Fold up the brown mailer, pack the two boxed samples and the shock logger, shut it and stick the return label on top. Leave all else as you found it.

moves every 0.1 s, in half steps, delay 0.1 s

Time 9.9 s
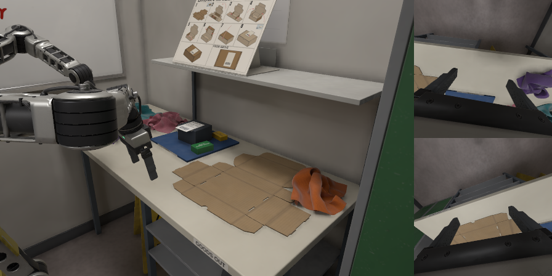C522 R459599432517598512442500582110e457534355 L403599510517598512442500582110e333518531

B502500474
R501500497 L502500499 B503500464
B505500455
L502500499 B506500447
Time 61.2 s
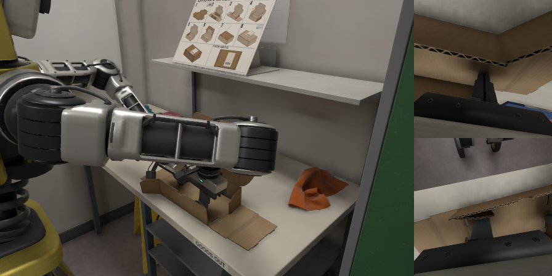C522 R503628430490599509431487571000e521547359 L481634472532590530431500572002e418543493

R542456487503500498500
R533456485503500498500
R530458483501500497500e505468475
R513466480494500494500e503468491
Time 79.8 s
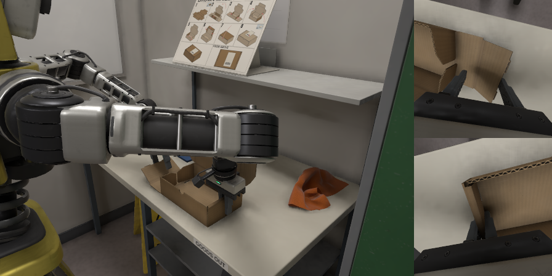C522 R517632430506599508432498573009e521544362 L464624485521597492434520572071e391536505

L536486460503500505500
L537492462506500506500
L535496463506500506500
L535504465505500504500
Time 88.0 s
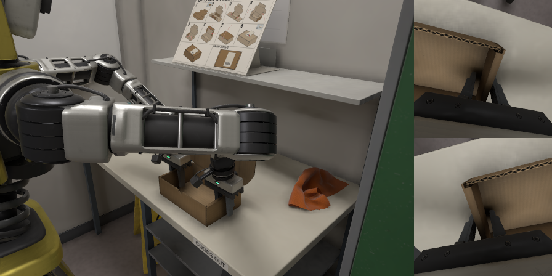C522 R516631430508599507431500573030e521543363 L478632470507600507431500573031e419537492

R497420499 L503418501
R499418498 L500416500e487446506
R500440500498500501500 L501440502
R500472500 L501472502
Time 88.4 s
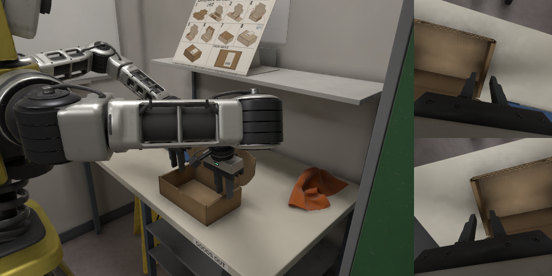C522 R516615430508599507432500573030e522536360 L478615470508599507431500573031e416527494

Re501492502
hold
R500502500500500500482 L500502500500502500481
hold
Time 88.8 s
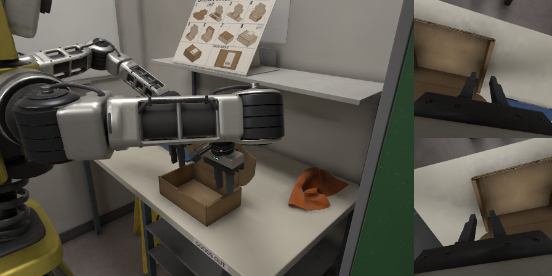C522 R515615430508600506432501573030e522535360 L478614470507600507432500573026e416527494

R500500500
hold
hold
hold
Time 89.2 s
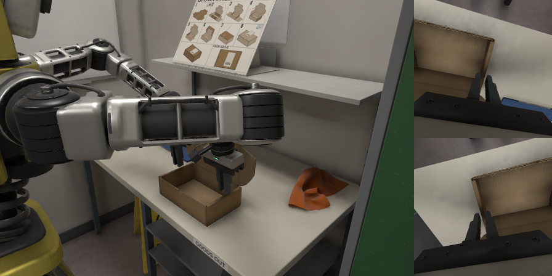C522 R515615430508600506432501573012e522535360 L478615470508600507432500573012e416527494

R500506500500500500488 L500506500500498500488
R500514500 L500514500
R500524500 L500524500
R501530502 L500530500
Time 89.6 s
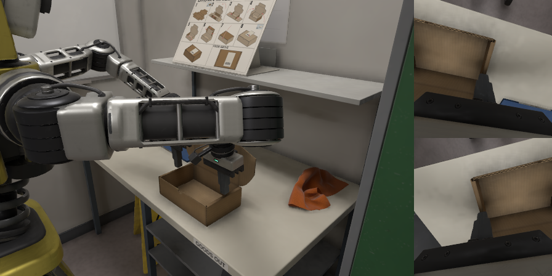C522 R515617430508600506432501573000e522537360 L478617470507600507431500573000e417529494

R500526500 L500526500
R502520499 L498520501
R502504499 L498504501
R502474499 L498474501
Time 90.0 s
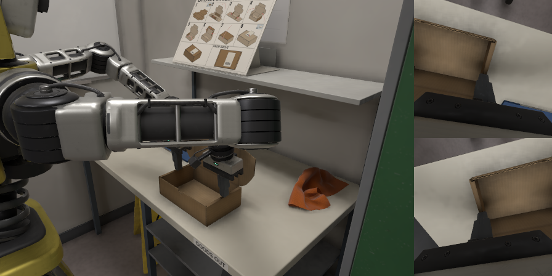C522 R515618430508599506432501573000e521537361 L478618470508599507431500573000e417530494

R500460500e502474492 L500460500e492484503
R499470498 L499470498e496480501
R499492498
hold
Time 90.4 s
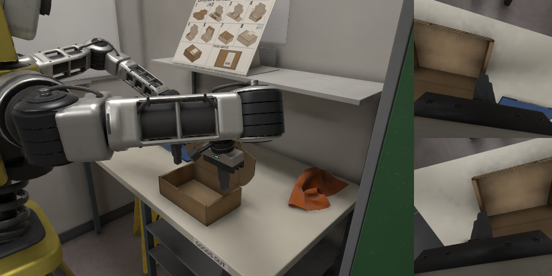C522 R516613430508599507432501573000e522533360 L478613470508599507431500573000e416526494

hold
hold
R515480486503474501540 L476490547500500500540
R530462469506450501500 L450480592500498500540
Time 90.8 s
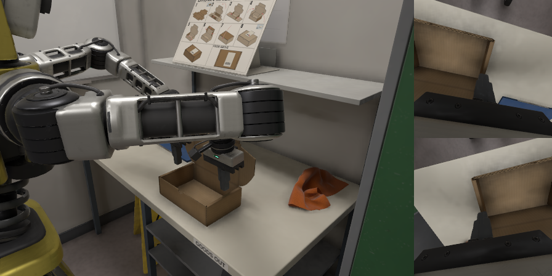C522 R517612429507599508426500568000e522533358 L477612474507600507431500573019e413526496

R535454463506442501500 L438476610500496500540e410482542
R534454464506440501500 L444478608500496500523e418486532
R535456465506440501500 L463488612502496499500e436498523
R536458467506440501500 L488500613502496499500
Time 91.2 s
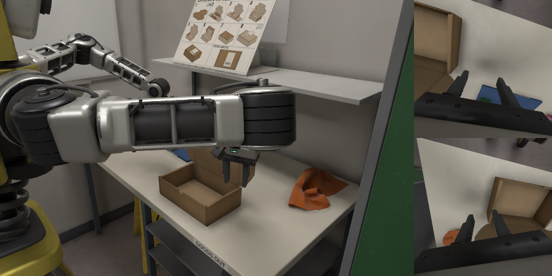C522 R523603422502599513406497534040e522531346 L466608495508599507430501571063e399524502

R536466479506440501500 L529520600501496502500
R537474490506440501500 L568534582501496502500
R534482501504444502500 L583540565
R530488509506448501500 L578536554502498499500
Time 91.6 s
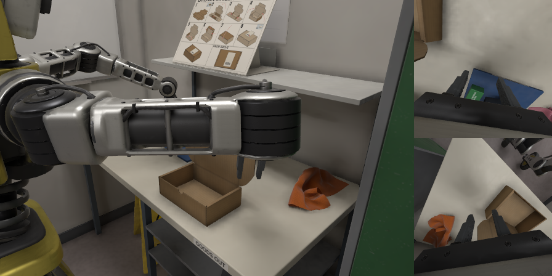C522 R532595418493598517401495486040e521530339 L476614517507599507428500569063e406534500

R528492517506448501500 L555526536
R534496526506444501500 L524512515503498498500
R535498532506440501500e502502551
R535500535506440501500 L502500499
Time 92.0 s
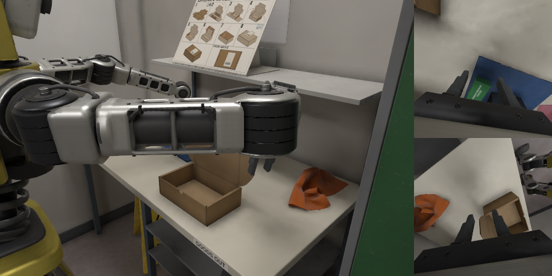C522 R539594423484597516416495447040e522532347 L483617522508599508427500568063e414539496

R526498526504458499500
R512502511503482498500
hold
hold
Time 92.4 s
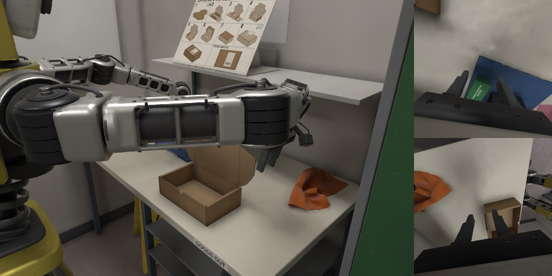C522 R542594427481597515427497431040e522533353 L483617521508599509427500568063e414539496

R500500500500500500500
R500498500 L500500500
Re500502500 L500498500e504494499
Re500506500 Le503498501
Re500510500 Le497506502
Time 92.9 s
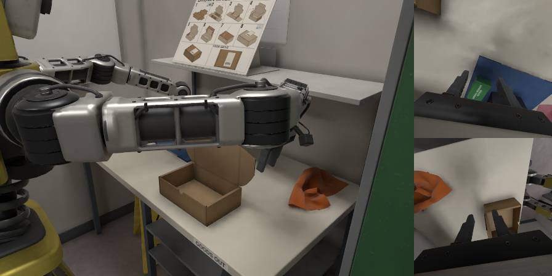C522 R542594427481597515427497431040e522533353 L483617521508599509427500568063e414539496

Re500514500 Le495510503
R500498500e500516500 Le495512503
Re498518501 Le495514503
R500498500e498520501 Le495516503
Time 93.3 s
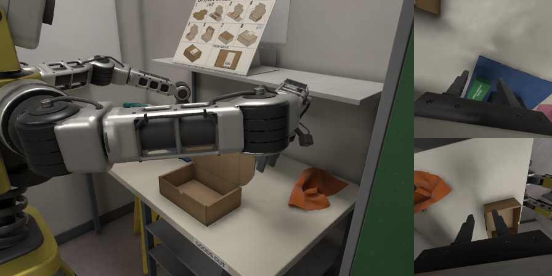C522 R542594427481597515427497431040e522537353 L483617521508599509427500568063e413541496

Re498524501 Le493520504
Re499524503 Le494518502
Re498524504 L500498500e496518501
Re498526504 Le496520501
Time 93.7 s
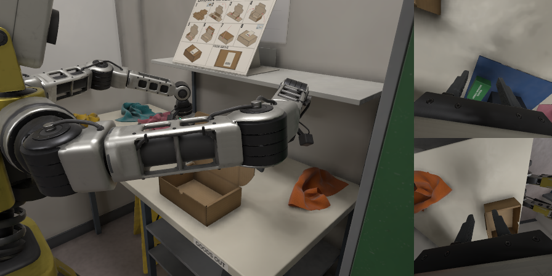C522 R542594427482597515427497431040e522542353 L483617522508599509427500568063e412545497

Re498526504 Le496522501
Re498524504 Le497522499
Re496522505 Le497520499
Re497522507 Le499518498
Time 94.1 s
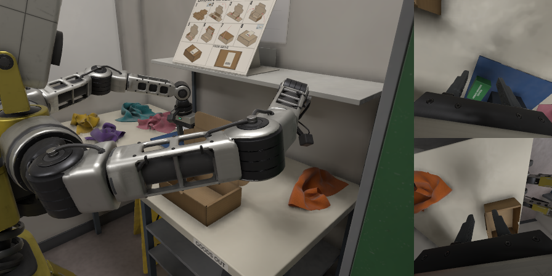C522 R542594427481597515427497431040e521547354 L483617521508599509427500568063e411550497

R500502500e499520506 Le499518498
Re498516504 L500502500e499516498
Le497512499
hold
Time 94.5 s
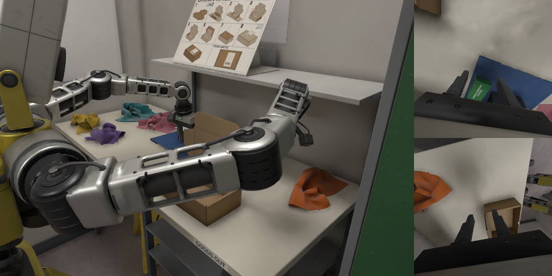C522 R542594427482597515427497431040e520551354 L483617521508599509427500568063e410553497

R500502500e499508503 Le502506499
hold
hold
hold
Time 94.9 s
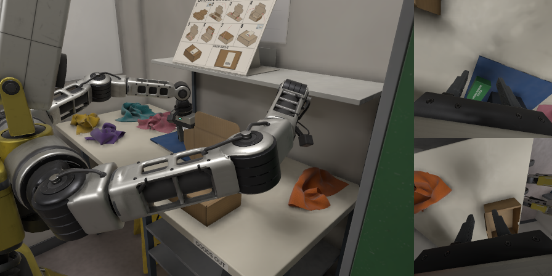C522 R542594427481597515427497431040e520552355 L483617521508599509427500568063e410554496

hold
hold
hold
R496500498 L498502497 B501500500
R494500494 L494502494 B503500500
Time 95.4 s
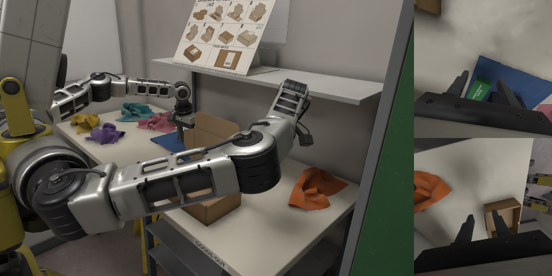C522 R542594427481597515427497431040e520552355 L483617521508599509427500568063e410554497

R493500493 L491500494 B505500500
R490500492 L490500492 B507500500
R488500489 L488500489 B509500500
R487500487 L485500488 B510500500
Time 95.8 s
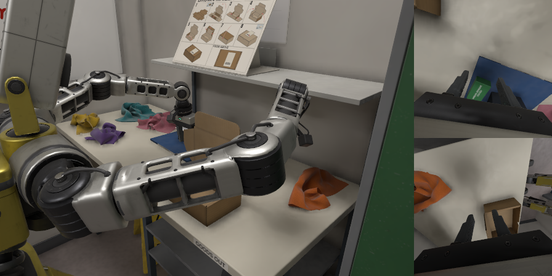C522 R542594427482597515427497431040e523552353 L483617521508599509427500568063e409553500

R483500485 L483500485 B511500500
R480500484 L482500483 B513500500
R479500483 L479500483 B514500500
R478500481 L478502481 B515500500
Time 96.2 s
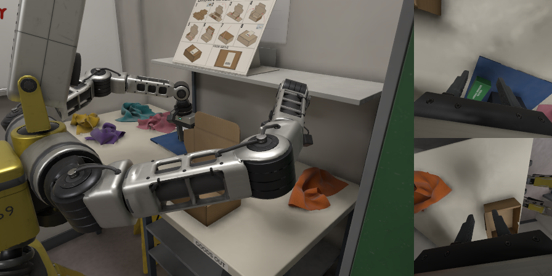C522 R542594427482597516427497431040e527552352 L483617521508599509427500568063e408551505

R477500479 L475502480 B515500500
R476500478 L477500479 B516500500
R476500478 L476500478e477486505 B516500500
R476500478 L476500478 B516500500
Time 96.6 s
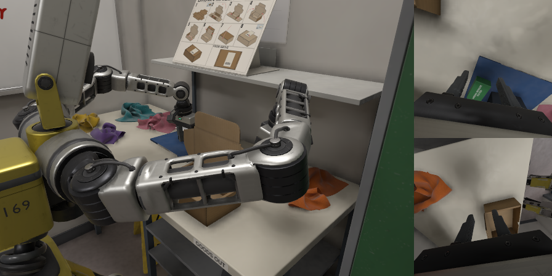C522 R542594427482597516427497431040e532553350 L483617521508599509427500568063e408549511

R476502478 L476500478 B516500500
R477502479 L475500480 B516500500
R478500481 L477500479498500501500 B515500500
R478498481 L478500481 B515500500
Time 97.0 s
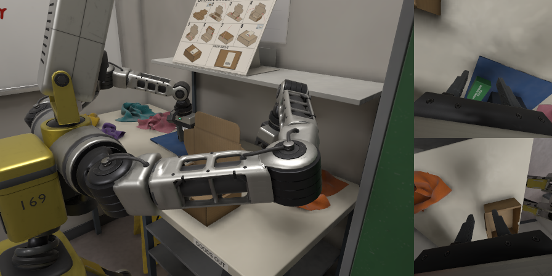C522 R542594427482597516427497431040e536554349 L483617521508599509427500568063e408548517

R478498481 L479500483 B514500500
R482500483 L480500484 B513500500
R483500485 L483500485 B511500500
R484500487 L486500485 B510500500
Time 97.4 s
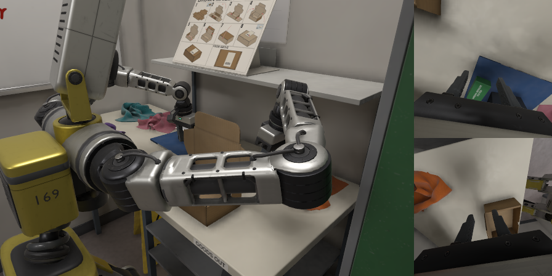C522 R542594427482597516427497431040e539554348 L483617521508599508427500568063e408547522

R486500490 L487500487 B509500500
R489500490 L489500490 B507500500
R493500493 L491500494 B505500500
R494500494 L494500494 B504500500
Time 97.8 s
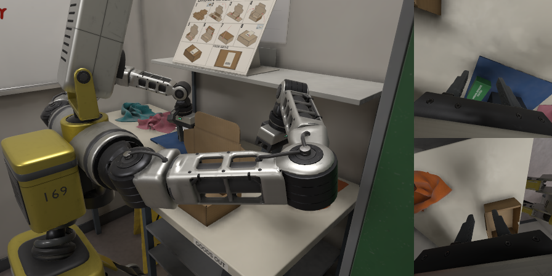C522 R542594427482597516427497431040e541555348 L483617521508599508427500568063e409547524

hold
R501500502e498492501 L499500503
R499500503 Le499494498 B500500498
R499500503500498500500 L497500502 B500500496
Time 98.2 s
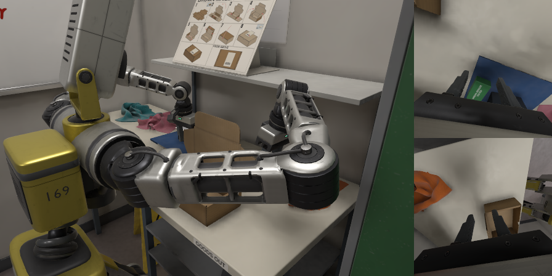C522 R542594427482597515427497431040e541554348 L483617522508599508427500568063e409547524

R501502504 L496500501 B500500494
R499500506 L494500502500498500500 B500500493
R498498508500498500500 L492500505 B500500491
R498500511 L489500505500496500500 B500500489
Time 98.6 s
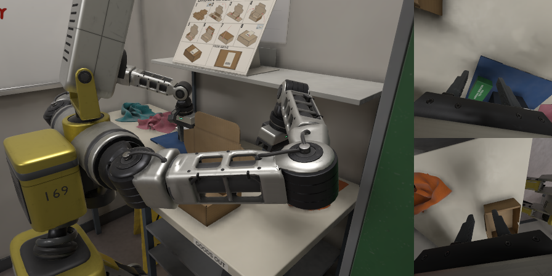C522 R543594426481597515427497432040e540554347 L485617521508599508428500569063e410546525

R497502514500496500500 L487500506 B500500488
R496500517500496500500 L484500508500496500500 B500500486
R496500519500496500500 L480500510500496500500 B500500485
R497500521500494500500 L479500511500494500500 B500500483
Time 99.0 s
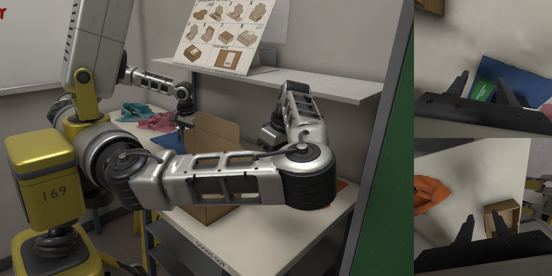C522 R543594424482597516426497433040e539553346 L486617520508599508428500570063e412547526

R496500524500494500500 L475500514500494500500 B500500482
R495500525500494500500 L473500513500494500500 B500500481
R494500528500494500500 L471500514500492500500 B500500480
R494500530500492500500 L471500514500492500500 B500500479
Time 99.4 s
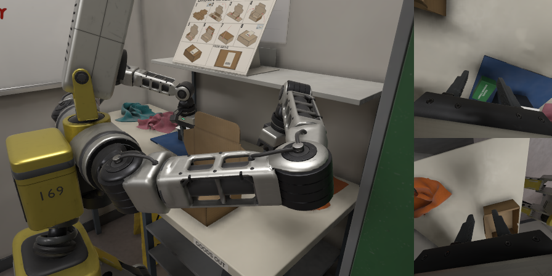C522 R543594423482597516425497434040e538552345 L487617520508599508429500570063e413547527

R495500532500492500500 L469500515500492500500 B500500478
R494500535500492500500 L468500516500492500500 B500500477
R494500535500492500500 L466500517500492500500e468500502 B500500476
R494500535500492500500 L464500518500492500500 B500500476
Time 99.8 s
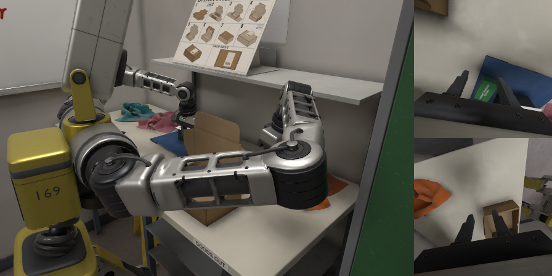C522 R543594422482597515425496434040e535552345 L488617519509599508429500571063e414549530

R492500536502490499500 L463500520500492500500 B500500476
R492500539502490499500 L461502521501490502500 B500500476
R493500538500490500500e505490537 L463502520501490502500 B500500476
R493500538500492500500 L464500518498490501500 B500500476
